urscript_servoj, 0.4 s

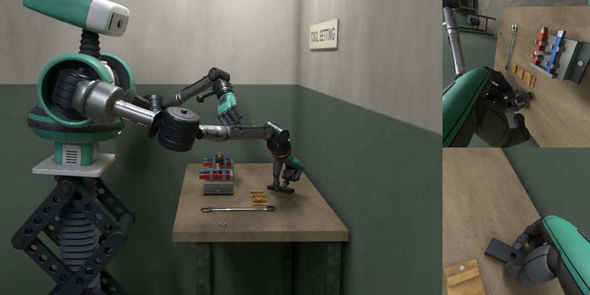R joints 73 16 -76 56 87 -51 -10, 609 21 28, -15 14 -98, 70 71 -1, 12, tips 15 29 124, 15 68 126, 6 44 64, -10 42 57, -22 41 52. L joints 45 56 -28 112 92 -79 -83, 480 187 179, 56 -7 -83, 34 93 15, 12, tips 18 -28 106, 18 -66 108, 6 -43 74, -10 -40 66, -22 -39 59. Torso joints 305. Base. Camera 374 -1639 442, 3 98 -17, 100 -3 0
servoj([1.2811, 0.2751, -1.3302, 0.9746, 1.5193, -0.8857, -0.1757]) # right
rq_move(224) # right
set_thumb([0.015, 0.029, 0.124]) # right
set_index([0.015, 0.068, 0.126]) # right
set_middle([0.006, 0.044, 0.064]) # right
set_ring([-0.010, 0.042, 0.057]) # right
set_little([-0.022, 0.041, 0.052]) # right
servoj([0.7796, 0.9733, -0.4823, 1.9596, 1.6021, -1.3775, -1.4456]) # left
rq_move(223) # left
set_thumb([0.018, -0.028, 0.106]) # left
set_index([0.018, -0.066, 0.108]) # left
set_middle([0.006, -0.043, 0.074]) # left
set_ring([-0.010, -0.040, 0.066]) # left
set_little([-0.022, -0.039, 0.059]) # left
set_torso([0.305])
set_base([0.000, 0.000, 0.0000])

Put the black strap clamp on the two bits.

servoj([1.3377, 0.4530, -1.4345, 1.4970, 1.1230, -0.9008, 0.6299]) # right
rq_move(255) # right
set_thumb([0.017, 0.044, 0.120]) # right
set_index([0.018, 0.053, 0.121]) # right
set_middle([0.006, 0.045, 0.064]) # right
set_ring([-0.010, 0.043, 0.056]) # right
set_little([-0.022, 0.042, 0.051]) # right
servoj([0.7784, 0.9739, -0.4816, 1.9594, 1.6029, -1.3769, -1.4466]) # left
rq_move(222) # left
set_index([0.017, -0.066, 0.107]) # left
set_middle([0.006, -0.044, 0.074]) # left
set_ring([-0.010, -0.040, 0.065]) # left
set_little([-0.021, -0.039, 0.059]) # left
